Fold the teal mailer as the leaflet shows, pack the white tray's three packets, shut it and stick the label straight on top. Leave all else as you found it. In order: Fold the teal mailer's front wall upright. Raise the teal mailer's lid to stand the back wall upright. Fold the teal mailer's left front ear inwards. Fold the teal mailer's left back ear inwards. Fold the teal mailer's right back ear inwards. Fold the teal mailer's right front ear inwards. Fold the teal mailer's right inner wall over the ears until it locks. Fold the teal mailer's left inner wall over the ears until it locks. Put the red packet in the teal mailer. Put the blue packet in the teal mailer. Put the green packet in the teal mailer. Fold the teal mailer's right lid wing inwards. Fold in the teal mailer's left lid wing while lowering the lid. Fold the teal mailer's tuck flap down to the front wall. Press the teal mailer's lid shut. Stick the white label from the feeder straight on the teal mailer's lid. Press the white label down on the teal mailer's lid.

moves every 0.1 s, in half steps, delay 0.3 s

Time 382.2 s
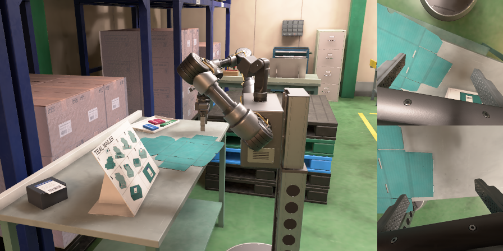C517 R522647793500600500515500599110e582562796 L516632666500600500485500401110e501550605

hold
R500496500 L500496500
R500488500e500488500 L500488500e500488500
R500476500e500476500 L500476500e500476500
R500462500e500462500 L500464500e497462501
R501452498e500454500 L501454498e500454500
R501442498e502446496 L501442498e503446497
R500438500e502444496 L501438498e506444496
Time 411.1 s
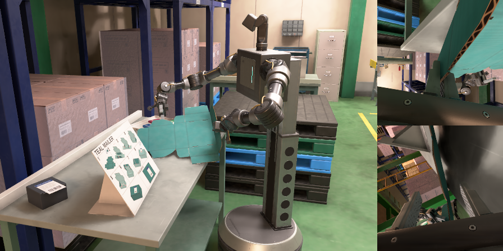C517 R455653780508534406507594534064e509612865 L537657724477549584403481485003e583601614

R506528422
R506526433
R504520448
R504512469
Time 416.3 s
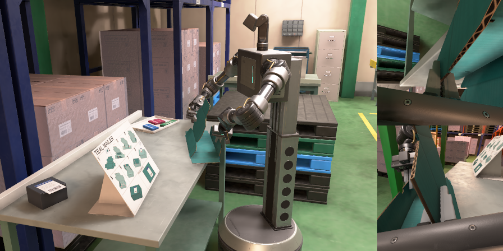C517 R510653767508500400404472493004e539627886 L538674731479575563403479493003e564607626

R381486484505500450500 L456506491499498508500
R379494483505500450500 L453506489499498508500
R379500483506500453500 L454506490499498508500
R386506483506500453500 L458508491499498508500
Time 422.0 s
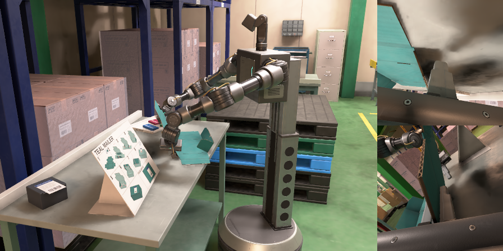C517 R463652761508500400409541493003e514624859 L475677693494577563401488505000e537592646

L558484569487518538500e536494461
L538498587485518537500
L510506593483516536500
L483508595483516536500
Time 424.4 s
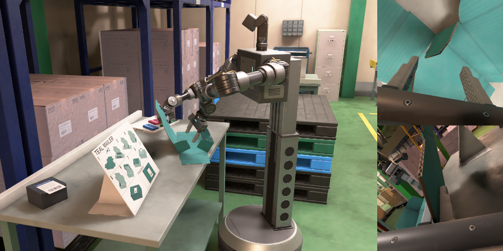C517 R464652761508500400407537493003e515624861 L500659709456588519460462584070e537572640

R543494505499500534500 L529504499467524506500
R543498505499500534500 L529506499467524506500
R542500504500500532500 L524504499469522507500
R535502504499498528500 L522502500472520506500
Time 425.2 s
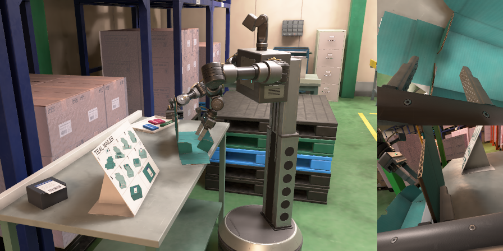C517 R478649762508500400400497492003e522625871 L510660708450587497490498599070e524565664

hold
R499504502 L500522500
L498548499
L498580499
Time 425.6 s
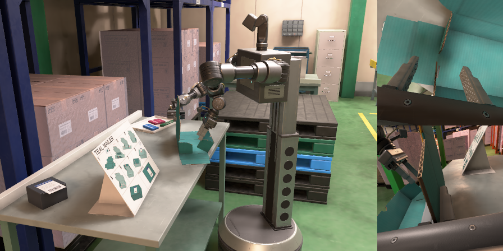C517 R479649762508500400400495492003e523625872 L510660708450586496492500600070e524565665

L494594500e511586483
L487586501e514574482
L471562501e516552481
L458536502
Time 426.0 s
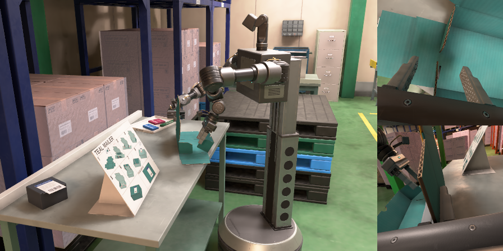C517 R479649762508500400400495492003e523625872 L510670708450586496492500600070e525577663

L451520504
R500500500500500500500 L497502501
hold
hold
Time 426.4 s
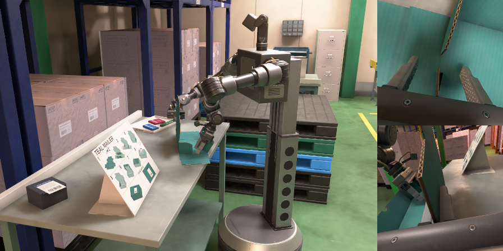C517 R479649762508500400400495492003e523625872 L507680708450587496492500600070e526583661

hold
L500500500
hold
L493500501
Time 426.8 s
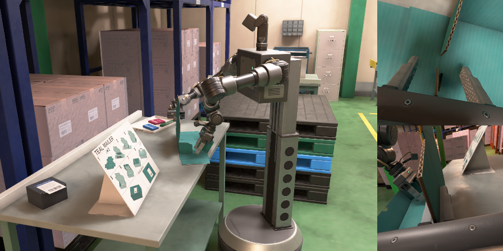C517 R479649762508500400400495492003e523625872 L506680708450587496492500600070e527583660

L487502501
L478502502498500499500
L471504501
L468506504
L468508504
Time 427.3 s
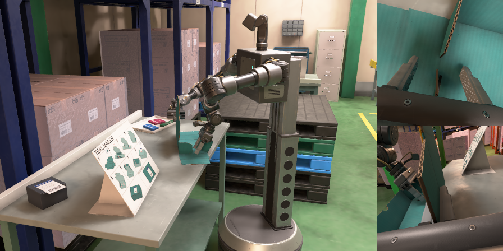C517 R479649762508500400400495492003e523625872 L504680708450587496492501600070e527583660

L473512502
L476512501
L487512501501498503460
L493508501500498504460
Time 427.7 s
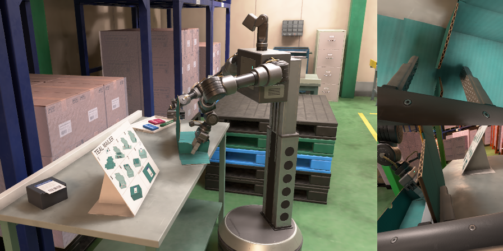C517 R479649762508500400400495492003e523625872 L499681709451587496493501600070e526583660

L499506502500498504460
L500506500
L500506500498498504460
L500506500498498504460
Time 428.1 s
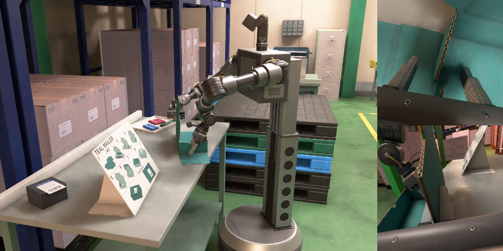C517 R479649762508499400400495492003e523625872 L497681709452587496493500600048e527583660

hold
hold
hold
hold
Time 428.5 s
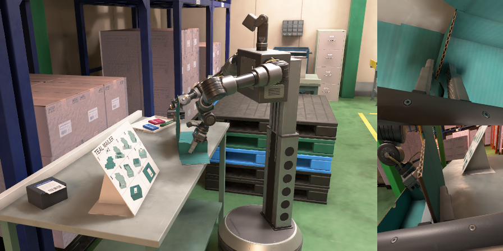C517 R479649762508499400400495492003e523625872 L497681709452588496492500600003e527583660

R498500499500500500540
R498500499500500500540
R500500500500500500540
R500500500500500500535
hold
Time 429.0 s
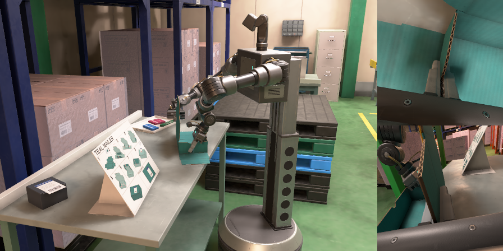C517 R479649762508499400400495492009e523625872 L497681709452587496492500600003e527583660

hold
R499502502502500501500
R497506512509500499500
R495514524517500496500
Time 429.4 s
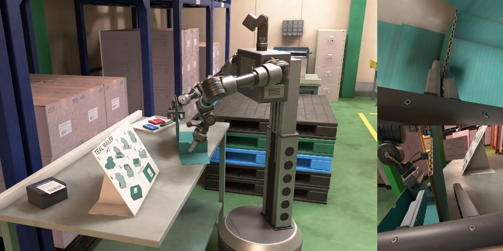C517 R479648762508499400400495492044e523625872 L497681709452587496492500600002e527583660

R492522540526500494500
R492530551533500492500
R489534558538500492500
R490538556540500493500
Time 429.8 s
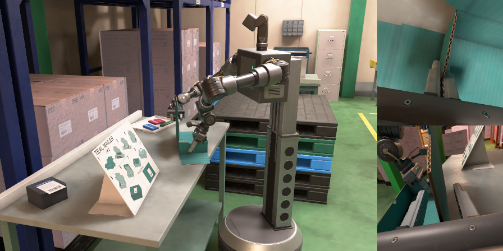C517 R479651766508508401400498492044e522622875 L497681709452587496492500600002e527583660

R491540548539500494500
R495546543540498497500
R496548535542498498500
R499552530541498500500
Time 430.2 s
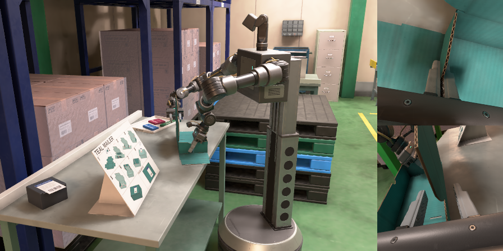C517 R477657776509532406400504492044e520614880 L497681709452587496492500600002e527583660

R502552516540498503500
R509552504539498505500
R511544494536498508500
R513536490530498506500
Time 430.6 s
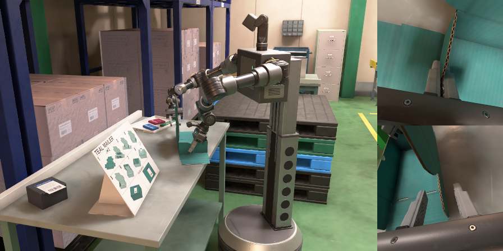C517 R477667782510555417400506493044e516609879 L497681709451587496492500600002e527583660

R508522490517498505500
hold
hold
hold
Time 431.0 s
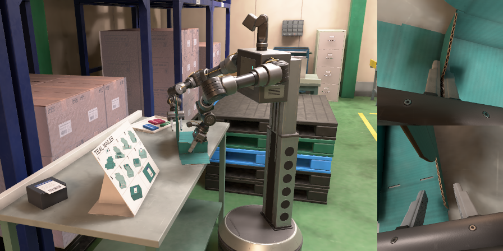C517 R479674780508570430400503492044e513608875 L497681709451587496492500600002e527583660

R517504507500500504500
R537510511502500512500
R560516507501500518500
R570516492502502522500
R574514468503502525500e531522519
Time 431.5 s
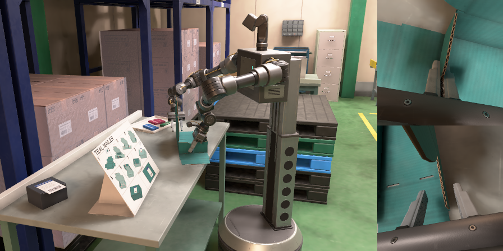C517 R481675781507571430400502492044e515609877 L497681709451587496492500600002e526583660

R563510446505500526500
R542506424504500528500
R518506414504500528500
R489504411504502528500
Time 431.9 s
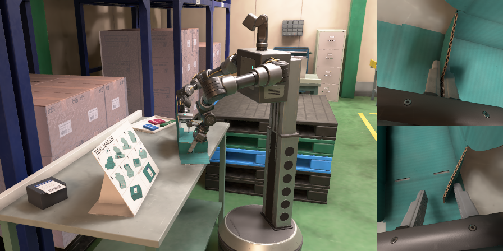C517 R494677777494572431401485493045e521613881 L497681709451587496493500600003e527583660

R465502417502502527500
R457498431502502522500
R460492451502500516500 L498508499
R484476487502500505500
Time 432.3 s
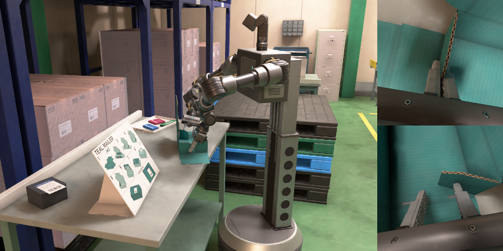C517 R495678763482572433405470493044e518621870 L497681709451587496492500600002e527583660

R510460519500500494500
R535444551501500483500
R551436571502500475500
R561438583502500473500e505430573
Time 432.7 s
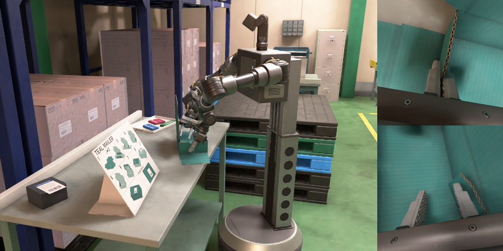C517 R490675756476571434408462493044e515620866 L497681709451587496491500600002e526583661

R569452589502500473500e519436579
R578470590500500474500e538446582
R582486585498498473500
R577510570495498476500
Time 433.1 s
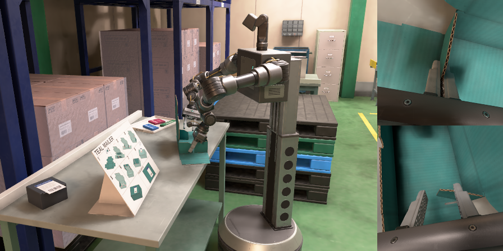C517 R500664769486574434403476493044e516609879 L497681709451587496492500600002e526583660

R562536549491498479500
R525564517491498485500
R488580493492498493500
R446566484495500496500
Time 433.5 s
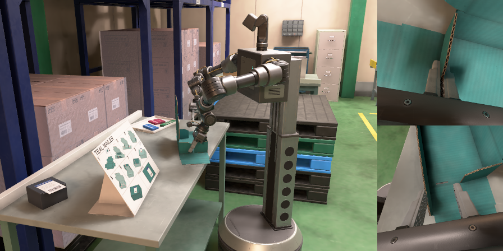C517 R515664784499574432401492493044e526604892 L497681709451587496492500600002e527583660

R423542483500500496500
R418516469505500493500
R430508445507500492500
R453504420507502492500
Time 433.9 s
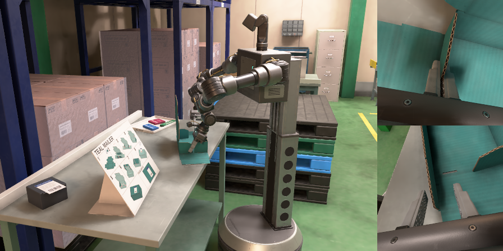C517 R511675783502571430400496492045e527610889 L497681709451587496492500600002e526583660

R479504409507502492500
R515500411507500492500e452516418
R542498420507500492500
R555496438507500494500
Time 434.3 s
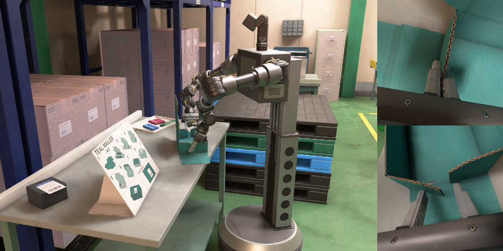C517 R500677773506573432400501492044e516614874 L497681709451587495491501600003e526583661

R552492458506498496500
R526480489503494503500
R501468513502486512500
R482452534501476518500
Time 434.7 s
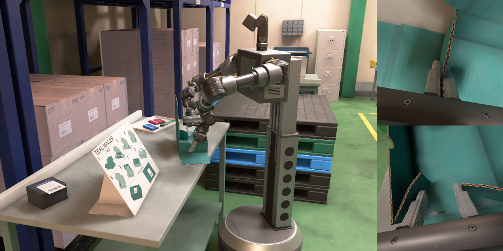C517 R507676759509576436400506493044e511616863 L497681709451587495491500600003e526583661

R474444548502468520500
R472448558503464514500
R476462564504460506500
R480472565508458497500
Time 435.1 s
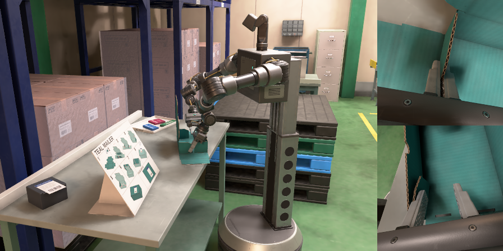C517 R507668763510578438402496479044e508610866 L497681709451587496492500600002e527583660

R483478567509458495464
R485482569507460503500
R485488569505464515500
R488494562502472527500
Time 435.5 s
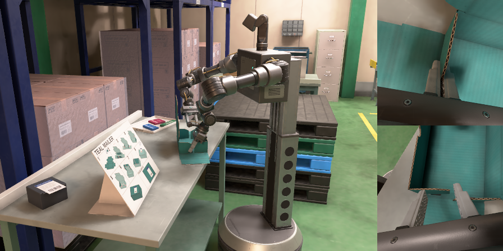C517 R503662775524580446411496454044e506600870 L497681709451587496492500600002e527583660

R491496555499478534500
R493498549497482538500
R491498548497482540500
R491500548497482540500e541482558
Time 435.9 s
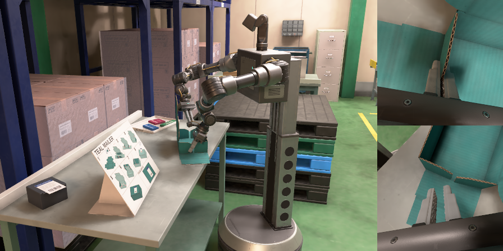C517 R501660786524584452422487439007e508594876 L497681709451587496492500600002e527583660

R491498548495482539500
R491498548495484539500
R491498548495484539500 L499508497501500503500
R492496546497482540500 L499508497507500503500
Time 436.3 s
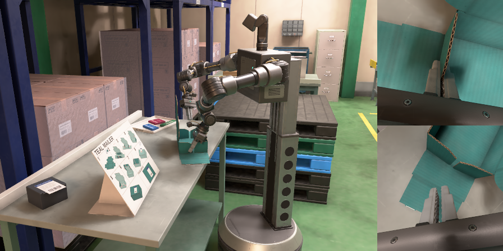C517 R499659795508587451435467431007e515591887 L497681709451587496492500600002e527583660

R490496546495482539500 L499508497516500504500
R491500542495480539500 L500508496526500504500
R491508542495476534500 L500508496533500505500
R492518536494470530500 L500508494533500505500
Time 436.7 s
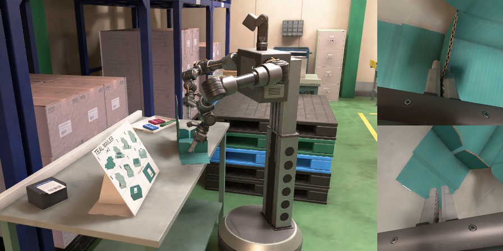C517 R498659804492585448454451426007e526589898 L497681709451587498492498600002e528584657

R490530530493466523500 L500508496526500506500
R490540520492462519500 L499506497516500504500
R492544510491460516500
R495544491488460514500
